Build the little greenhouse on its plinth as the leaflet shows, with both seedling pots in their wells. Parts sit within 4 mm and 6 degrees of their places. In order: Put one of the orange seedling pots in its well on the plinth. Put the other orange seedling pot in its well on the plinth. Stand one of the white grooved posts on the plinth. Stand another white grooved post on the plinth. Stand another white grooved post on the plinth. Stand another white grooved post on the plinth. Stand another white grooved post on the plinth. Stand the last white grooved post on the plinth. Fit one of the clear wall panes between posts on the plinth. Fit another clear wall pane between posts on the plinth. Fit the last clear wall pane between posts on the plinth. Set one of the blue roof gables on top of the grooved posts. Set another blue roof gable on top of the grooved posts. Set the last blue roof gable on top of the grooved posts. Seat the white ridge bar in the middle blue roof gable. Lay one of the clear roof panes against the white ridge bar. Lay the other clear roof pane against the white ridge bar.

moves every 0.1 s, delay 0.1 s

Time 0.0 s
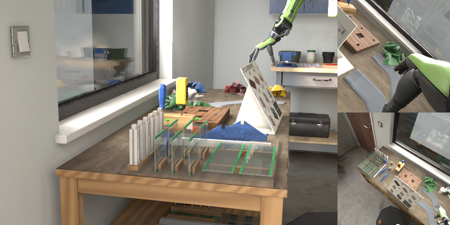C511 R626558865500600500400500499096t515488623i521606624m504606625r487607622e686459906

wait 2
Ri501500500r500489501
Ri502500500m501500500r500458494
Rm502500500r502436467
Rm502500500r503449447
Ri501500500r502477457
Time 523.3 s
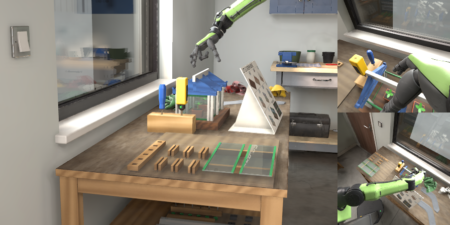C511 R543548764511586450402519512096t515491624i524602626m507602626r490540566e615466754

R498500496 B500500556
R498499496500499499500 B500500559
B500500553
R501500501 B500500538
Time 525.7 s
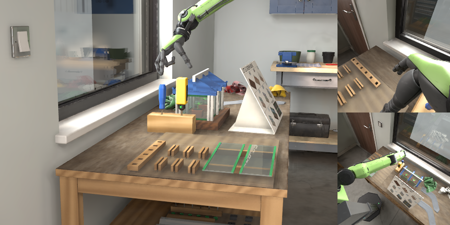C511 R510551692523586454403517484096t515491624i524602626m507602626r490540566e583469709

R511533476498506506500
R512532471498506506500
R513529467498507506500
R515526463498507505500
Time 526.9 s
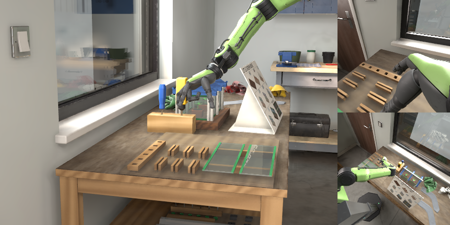C511 R530575645493584446401499511096t515491624i524602626m507602626r490540566e598494714

R526487460499506501500
R527483462499506500500
R527480464499505500500
R526478468499504499500
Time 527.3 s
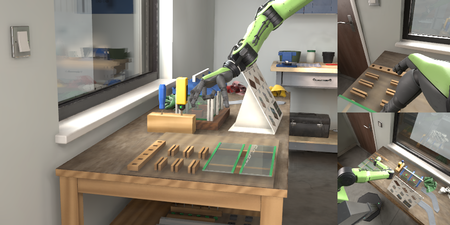C511 R541569628488583446402499520096t515491624i524602626m507602626r490540566e603503710

R525478473499504499500
R520483481499503499500
R513489488
R507494494
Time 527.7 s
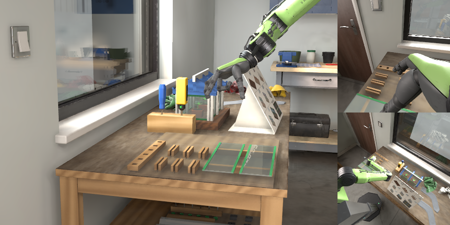C511 R550560618486583446403500525096t515491624i524602626m507602626r490540566e606510707

R502498498500500500500
hold
R500501500
hold
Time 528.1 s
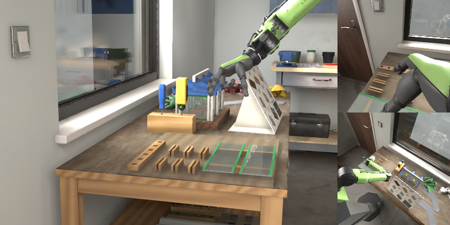C511 R551559617486583446403500525096t515491624i524602626m507602626r490540566e606510707

hold
hold
R500501500
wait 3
R500501500
R500505500e500506500
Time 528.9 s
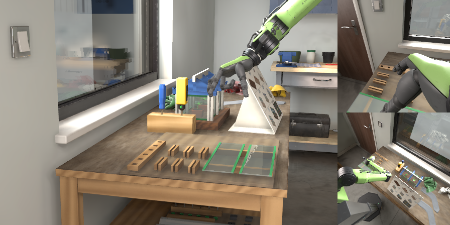C511 R551560617486583446403500525096t515491624i524602626m507602626r490540566e606510706

R500512499e500513500
R501518499e500519500
R501523500e501523500
R500528500e503526499
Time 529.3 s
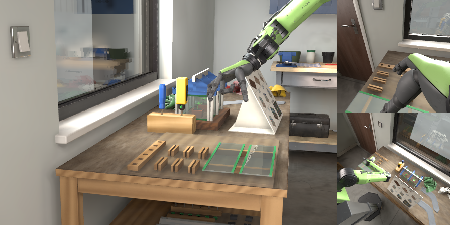C511 R551566617486583446403500525096t515491624i524602626m507602626r490540566e606518706

R500529500e503526498
R501524500e501524499
R501522500e500522500
R500522500e500522500
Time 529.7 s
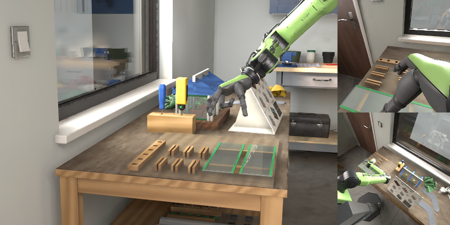C511 R551577617487583446403501525096t515491624i524602626m507602626r490540566e607529706

R500523500e501523500
R500523500e501523500
R501523500e501523500
R501523500e501523500
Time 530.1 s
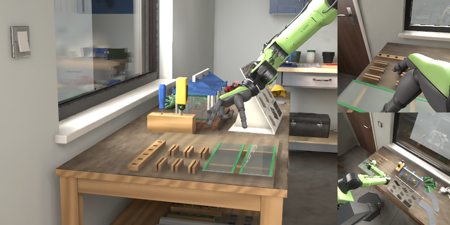C511 R551587617487583446403501525096t515491624i524602626m507602626r490540566e607539706

R501523500e501523500
R500522500e500522500
R500518500e498520501
R501512500e497514501
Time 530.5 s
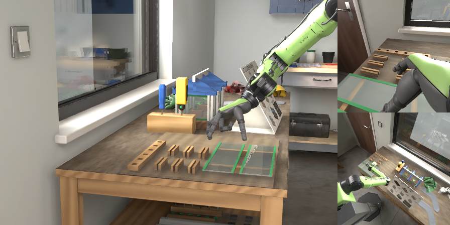C511 R551597617486583446403500525096t515491624i524602626m507602626r490540566e606548706

R501506500
hold
hold
R500500500
